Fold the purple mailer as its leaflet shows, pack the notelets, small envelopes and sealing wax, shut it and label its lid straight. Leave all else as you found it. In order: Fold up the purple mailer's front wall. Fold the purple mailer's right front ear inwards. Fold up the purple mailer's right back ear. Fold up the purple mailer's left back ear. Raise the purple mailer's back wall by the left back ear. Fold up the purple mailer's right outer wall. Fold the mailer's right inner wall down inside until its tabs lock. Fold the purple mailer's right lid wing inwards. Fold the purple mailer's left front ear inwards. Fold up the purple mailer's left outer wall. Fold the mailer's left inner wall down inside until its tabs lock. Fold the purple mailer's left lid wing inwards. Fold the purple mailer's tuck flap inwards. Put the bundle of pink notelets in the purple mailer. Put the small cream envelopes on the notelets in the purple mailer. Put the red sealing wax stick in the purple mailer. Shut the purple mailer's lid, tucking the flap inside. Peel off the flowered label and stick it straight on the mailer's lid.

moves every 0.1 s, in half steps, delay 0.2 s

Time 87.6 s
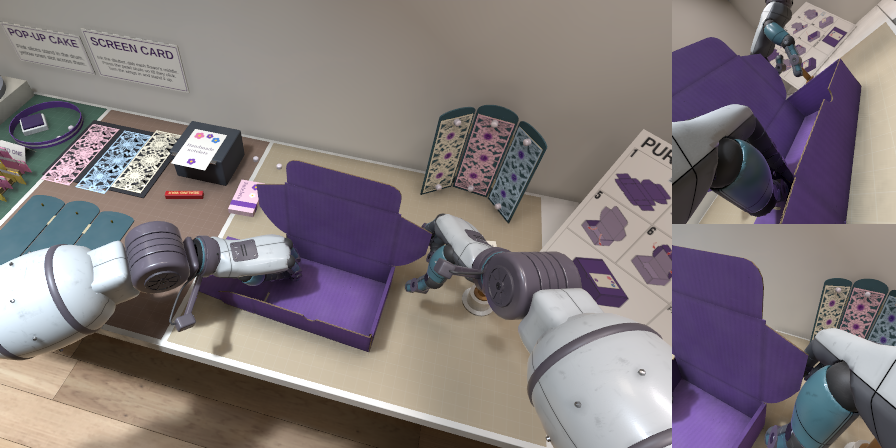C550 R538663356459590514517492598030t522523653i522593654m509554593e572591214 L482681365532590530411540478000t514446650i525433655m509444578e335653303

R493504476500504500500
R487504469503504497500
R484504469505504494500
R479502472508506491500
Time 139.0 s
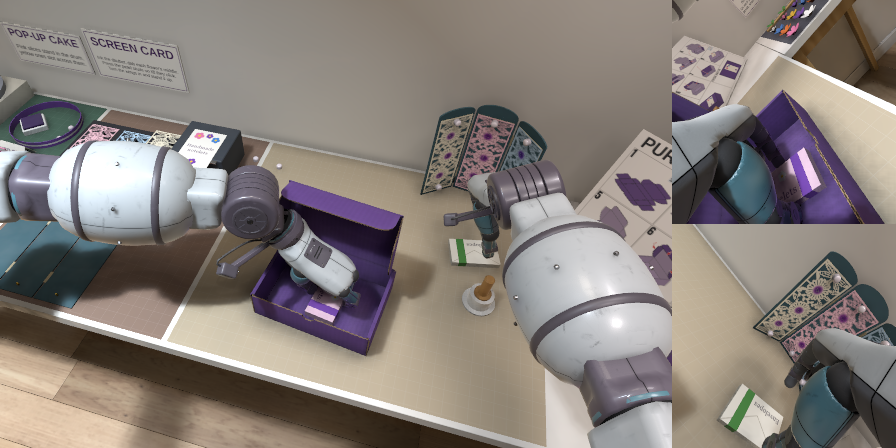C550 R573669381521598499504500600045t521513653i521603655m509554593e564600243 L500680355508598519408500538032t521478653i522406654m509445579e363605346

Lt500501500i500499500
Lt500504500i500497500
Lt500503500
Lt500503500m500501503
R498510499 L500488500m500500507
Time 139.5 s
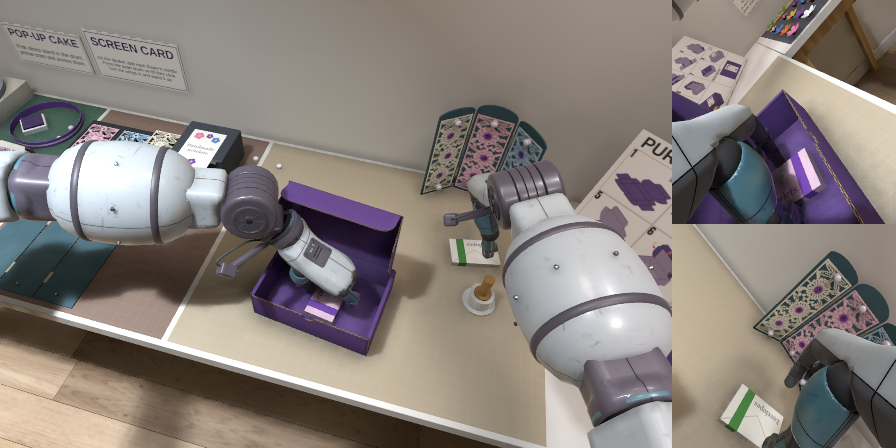C550 R573669381521598499504500600045t521513653i521603655m509554593e564600243 L500680355508598519408500538037t521481653i522403654m509445579e363605346

R498530496500502500500 L500466500m500502509
R497548495500504500500 L498448499m500501509
R495552496502504501500 L497440495m500500507
R497548497t500503500i500499500 L496436489
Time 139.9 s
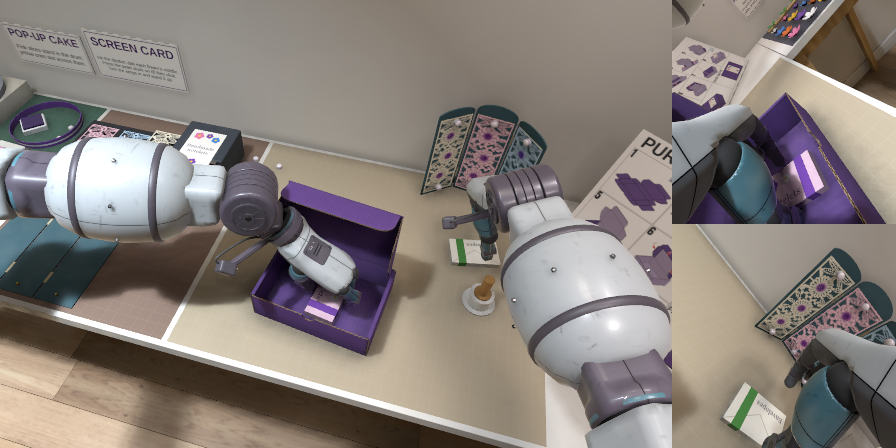C550 R573673380521598499505500600045t521513653i521603655m509554593e563602243 L500676355508598519408500538037t521482653i522403654m509446586e362602347

R500540497498496499500t500506500i500495500m500500499 L494432485m500499503e489462514
R500526500498492499500t500502500i500499500m499500500 L478440489500498500500t500503500i500496500e473464514
R502510501500496500500t500504500i500497500 L447464505506494499500t500506500i500493500e441476509
R498506499500502500500t500506500i500495500 L417492520508490499500t500510500i500490500e413490502
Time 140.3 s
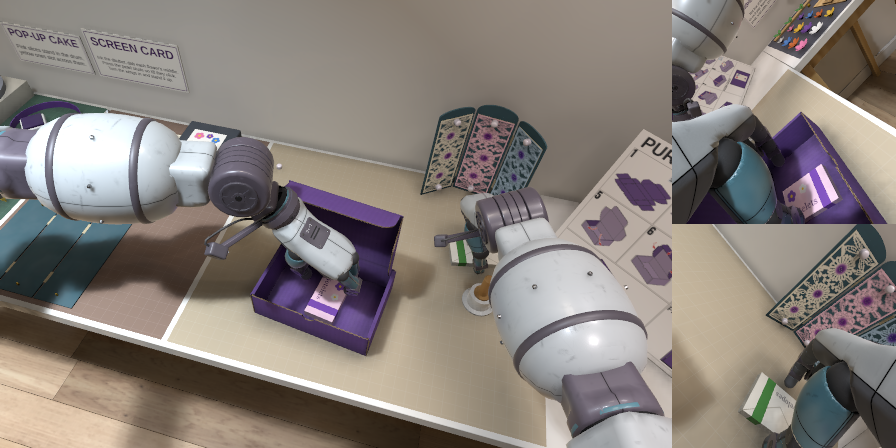C550 R573682379521598498504501600040t521516653i521600655m509554593e561605244 L499661352508598520407500538038t521482653i522402654m509446592e358595350

Rt500510500i500491500 L402498531510488498500t500511500i499489500e400492496
R500506500500502500500t501501500i501498500 L397498537510488498500t500511500i499490500e394492491
R502506501502502501500t501506499i501494499m501500498 L397500540508486499500i500494500e396492485
R500506500502504501500t501510499i501490499m501499496 L402500544510486500500e403492483
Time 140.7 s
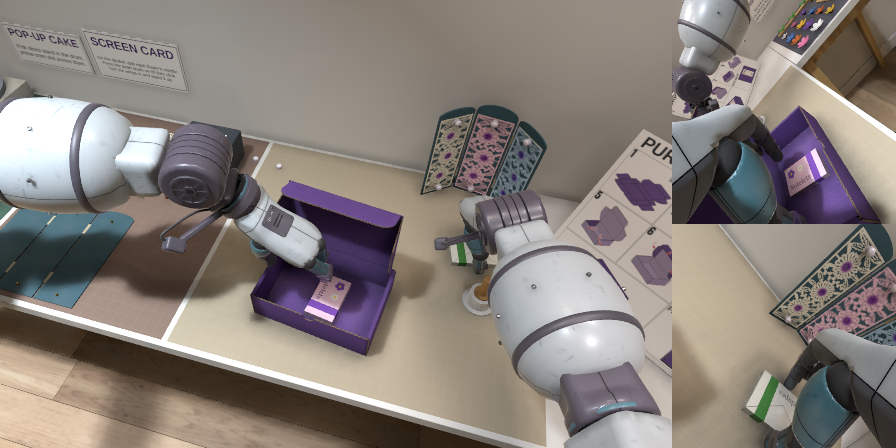C550 R573682379521598498504501600035t520520654i521596655m508554593e561605244 L481658357508596526405499531054t521493653i521390655m509445593e338593349

R500506500t502512499i501489499 L406502552511486499500e410492478
R500496500501502498500t502513498i501490499m500500496 L411510559511488499500i500499500e417494476
R500472500i502489499m500500496 L416512568511486499500e427494476
R500446500t501513498i501489499m500500496 L422516573511486499500e438496478
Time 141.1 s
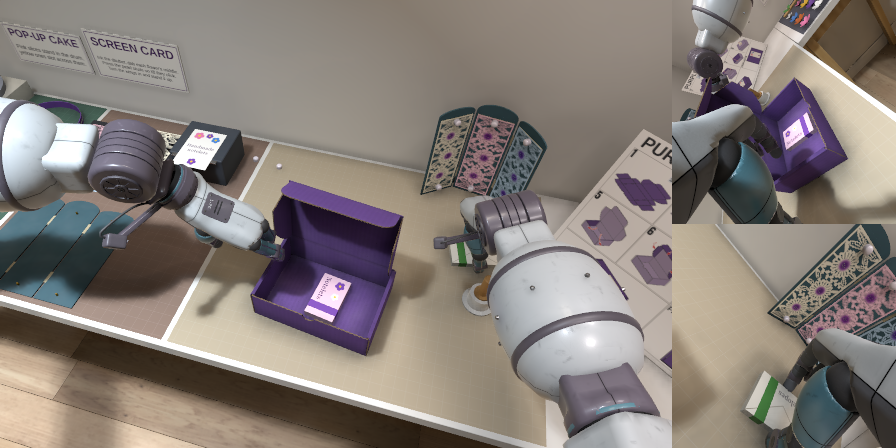C550 R573682379520598498506501600033t520521653i521594654m509553589e561605244 L460659367506594534402499521062t521498653i521386655m509445593e318592344

R503424500m500500496 L427516577511486499500
R501432498 L431518581511486499500
R498466499m500500496 L433522582511486499500
R500496500 L433524585511488499500
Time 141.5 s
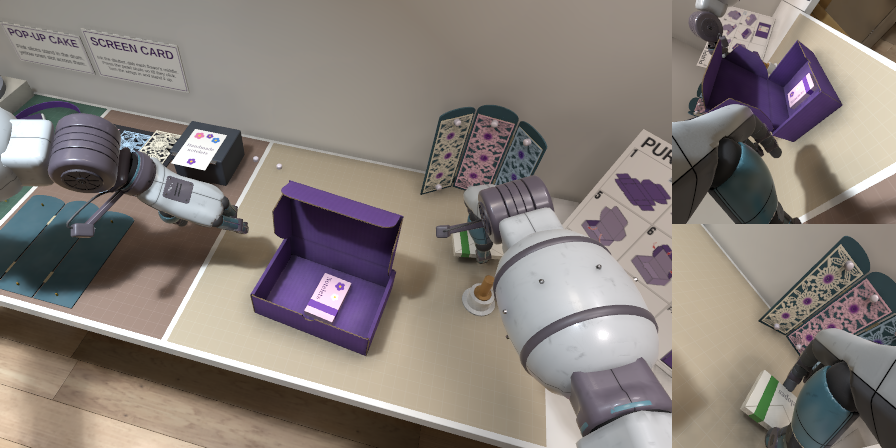C550 R573670380521598499506499600032t521522653i521595655m509554584e564600242 L444662383503591542401498511062t521498653i521386655m509445593e306591340

Rm500500497 L436522585513488497500
Rm500501498 L441518578513488497500e476500485
L452516559508490499500
L468508539506492499500
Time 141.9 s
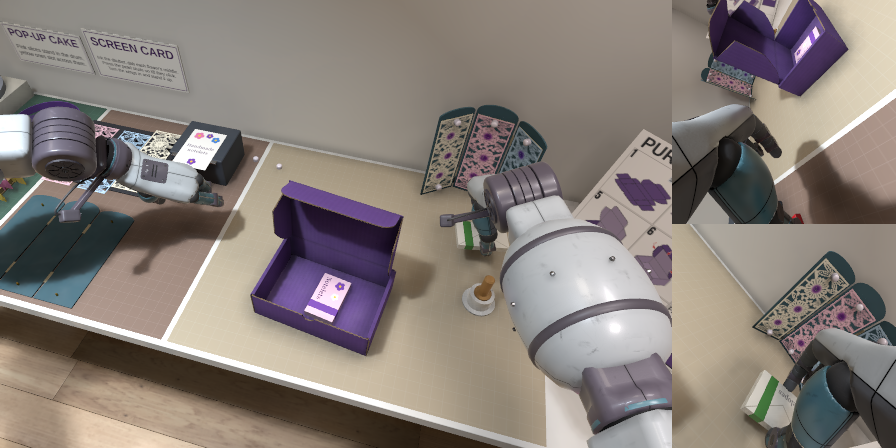C550 R573668380521598499506500600032t521522653i521595655m509554581e564600242 L429666402500587549400500502062t521498653i521386655m509445593e300592336

Rm500501499 L487506515
R500500500
hold
L500498500502500501500
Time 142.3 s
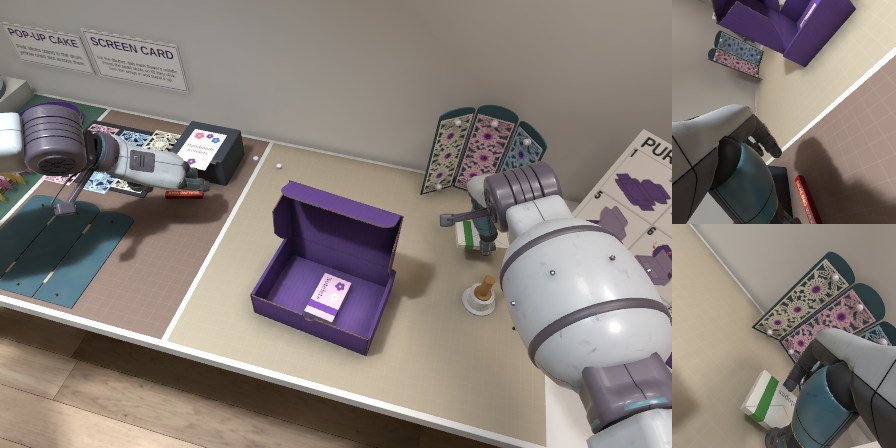C550 R573668379521598499506500600033t521522653i521595655m509555579e564600242 L424668409499585552400500497062t521498653i521386655m509445593e299592335

hold
hold
hold
hold
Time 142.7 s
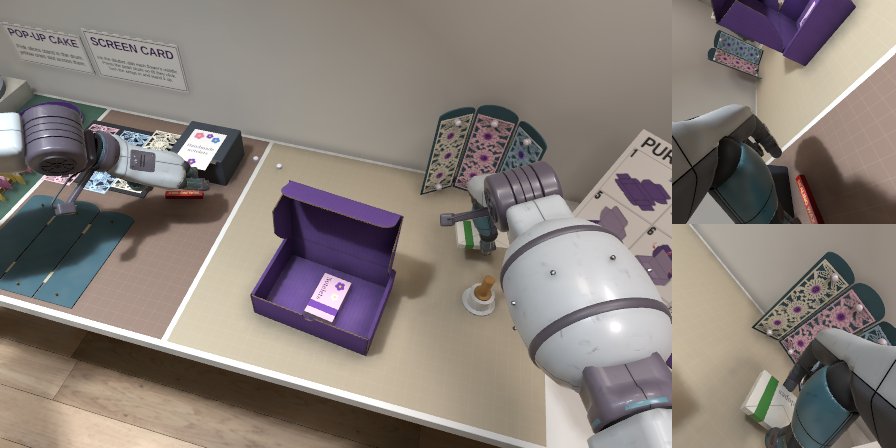C550 R573668380521598499506500600033t521522653i521595655m509555579e564600242 L424668409498585553400500497062t521498653i521386655m509445593e299592335

R498498499
R497498497
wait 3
R484480482500490500500
R466458462500480500500
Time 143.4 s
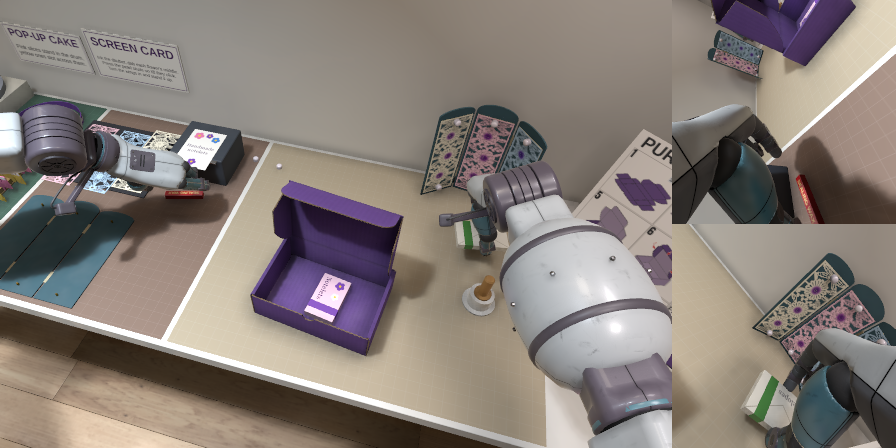C550 R572668379521598499506500600033t521522653i521595655m509555579e564600242 L424668409498585553400500497062t521498653i521386655m509445593e299592335

R454442442500474500500e533456441
R448440431499470502500
R447444423499468502500
R445450419499466502500
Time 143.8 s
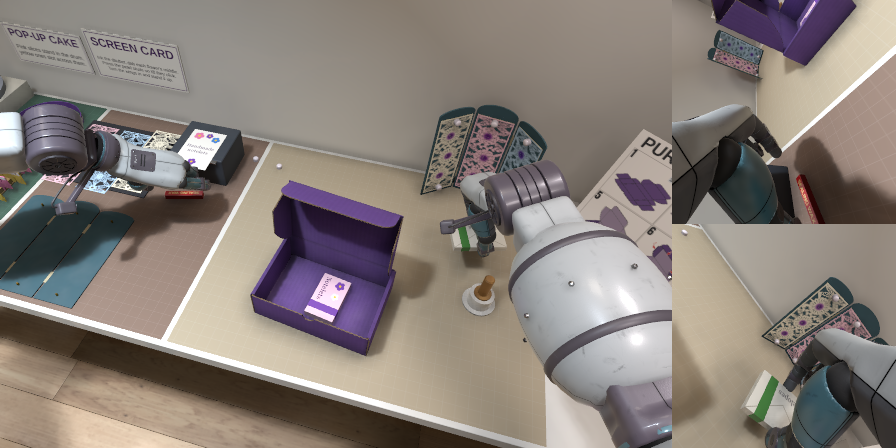C550 R565659371522598502492500600033t521522653i521595655m509555579e570592230 L424668409498585553400500497062t521498653i521386655m509445593e299592335

R444460413497466503500
R446466412497468503500
R441474411499468502500
R437482410499466502500
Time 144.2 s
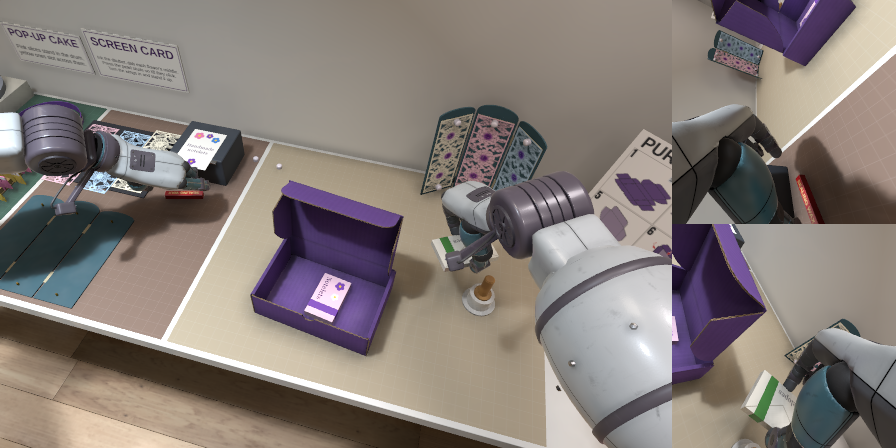C550 R553649354520598507468500595033t521522653i521595655m509555579e575582214 L424668409498585553400500497062t521498653i521386655m509445593e299592335

R432492416497466503500
R426500424497466503500
R414512437497466500500
R407522452497466500500
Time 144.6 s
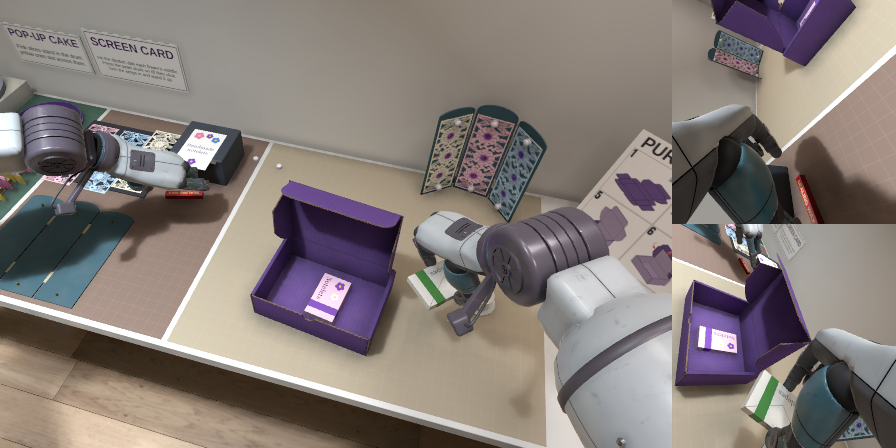C550 R540645336518598512447500584033t521522653i521595655m509555579e576574201 L424668409498585553400500497062t521498653i521386655m509445593e299592335

R401532479497466503500e498520522
R401536504497466503500
R407538532499466502500 L502502501
R416538552500466500500
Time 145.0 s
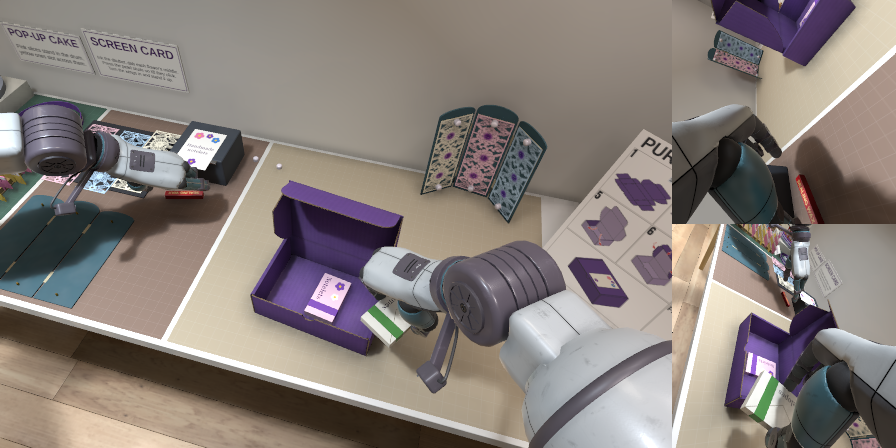C550 R520650329515598515427500569033t521522653i521595655m509555579e576578205 L424668409498585553400500497062t521498653i521386655m509445593e299592335

R426532568500466500500
R436530575500468500500
R453544573500474500500
R471564564500482500500
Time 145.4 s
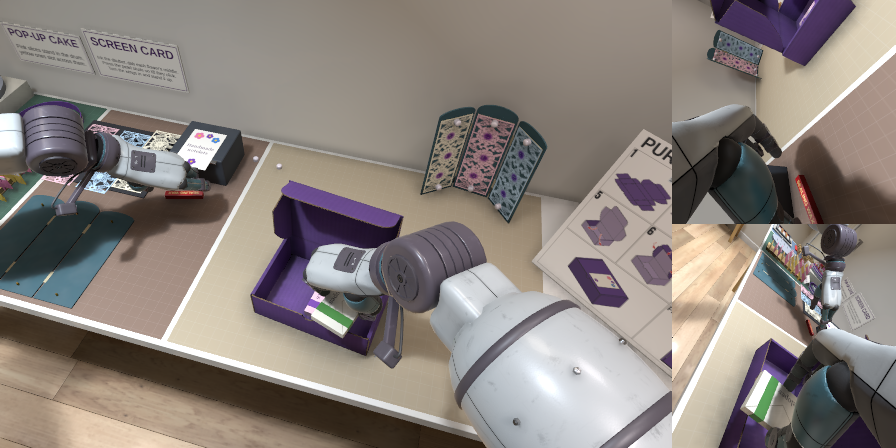C550 R502658340510598518413500549033t521522653i521595655m509555579e571593224 L424668409498585553400500497062t521498653i521386655m509445593e299592335

R490574546500490500500e475540549
R503572528
R507556511
R503534503t500509499i502491499
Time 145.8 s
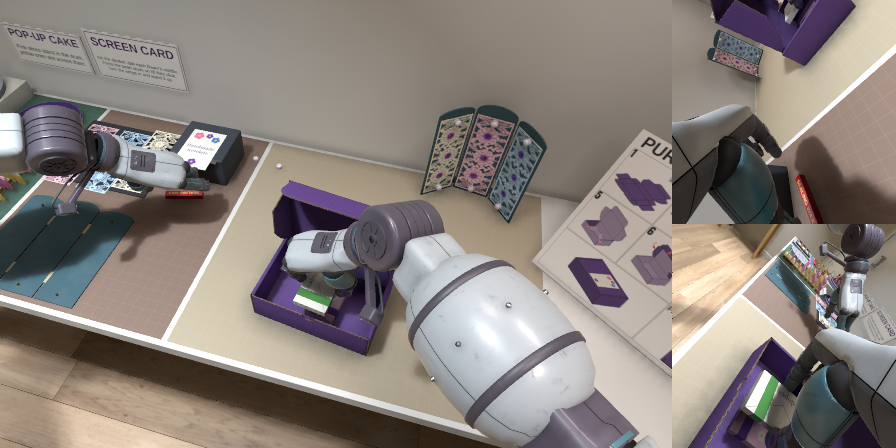C550 R497671352508598519407500538033t521522653i521595655m509555579e565603236 L424668409498585553400500497062t521498653i521386655m509445593e299593335

R501514498t500503500i501497500
R498504499t500499500i500501500
hold
R500498500t500499500i499501500
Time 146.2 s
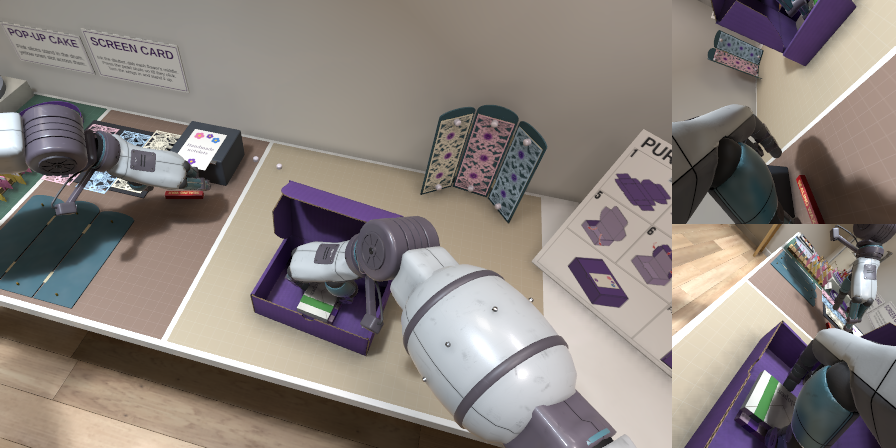C550 R498678353508598519408500538034t521521653i522595655m509555579e564605236 L424668409498585553400500497062t521498653i521386655m509445593e299592335

Ri500501500
R500498500t500497500i500503500
Rt500497500i500503500
Rm500499504
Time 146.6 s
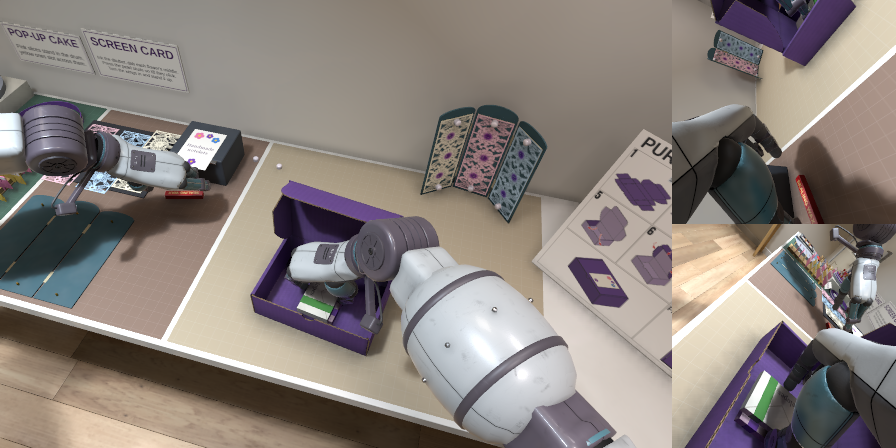C550 R498677353508598519408500538037t521519653i521598655m509555579e564604236 L424668409498585553400500497062t521498653i521386655m509445593e299593335

R500496500m500499508 L499504502
R500476500t501499500m500498509 L498522512
R501456498m500500508 L497542523500498500500
R499448494m500500506 L494552529
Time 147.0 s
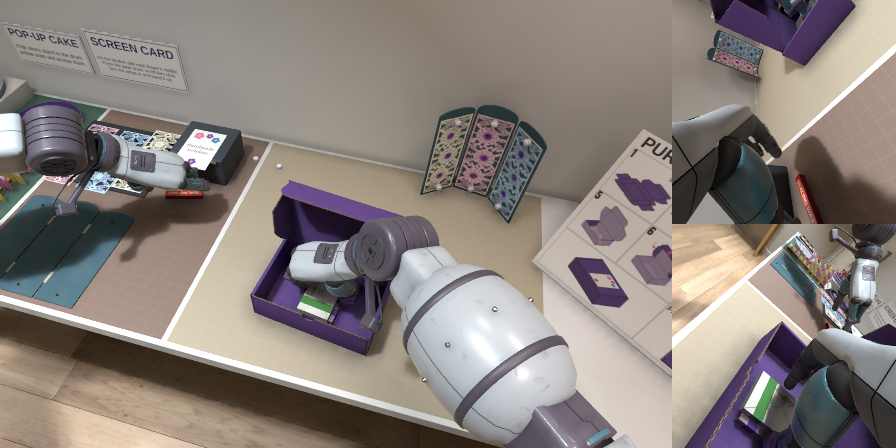C550 R498675353508598519408500538039t521517653i521600655m509554586e564604236 L424670410498585553400500497062t521498653i521386655m509445593e299593335

R498450490 L493550528501496498500t500499500i500502500
R493448486m500500502 L495542522500494497500
R496450479499502502500m500500501 L499534514501492496500t500495500i500505500m500500498
R524458471499512502500 L500516510t500498500i500502500m499500500
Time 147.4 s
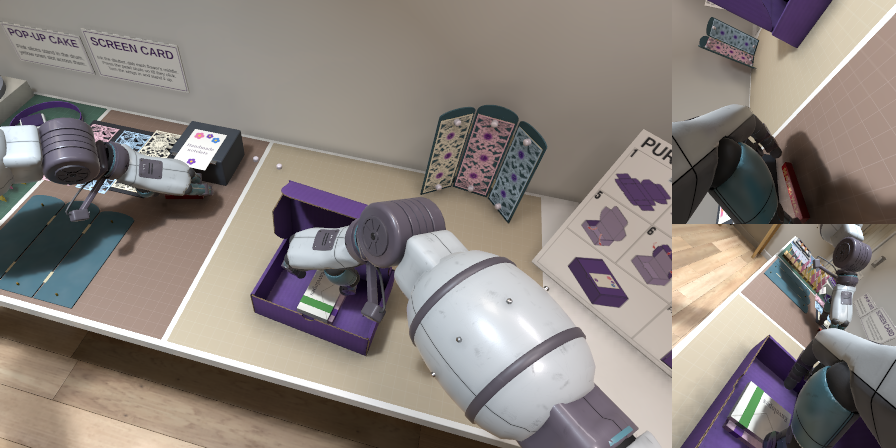C550 R497664352508598520408500538040t522516653i521600655m509554592e566600235 L423680415497585552400501494061t521498653i521387655m509445593e303598335

R554472462499522504500e528456438 Lt501495500i500505500
R574478454499530507500 L499506502500502500500t502492500i500507500m500500501
R582478451498534509500 L500506500500504500500t502488500i500505500
R583476452498534509500 L500506500500504500500t502488500i500505500
